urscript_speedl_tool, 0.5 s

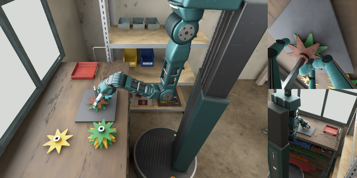R -185 659 622, -36 93 0, 47 18 -86, 92, tips 0 -73 153, -18 -10 109, -60 35 152. Base. Camera 1518, 0 67 74, 100 0 0

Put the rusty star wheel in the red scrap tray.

speedl(in_tool([0.001, 0.001, 0.015, -0.01, 0.01, 0.00]), a=5)
rq_move(96)
set_thumb([0.000, 0.000, 0.000])
set_index([0.000, 0.000, 0.000])
set_middle([0.000, 0.000, 0.000])
set_base([0.000, 0.000, 0.000])
